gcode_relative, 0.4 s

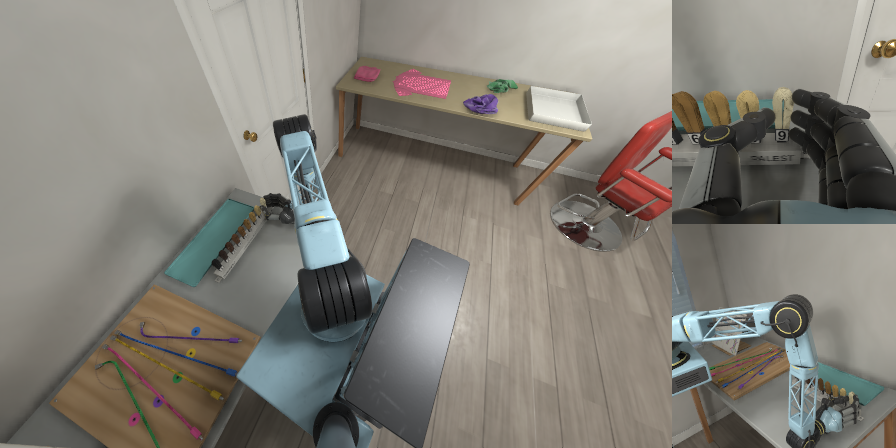R 639 -339 59, 99 10 2, 10 -99 -6, 20, tips 0 -24 175, 30 19 178, 0 19 178, -30 19 178. Base. Camera -25 140 968, 28 -50 -82, -87 -49 0

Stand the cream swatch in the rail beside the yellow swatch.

G91 G1 X0.6 Y0.7 Z-3.8 A-0.2 B-0.1 C0.0 S5.3
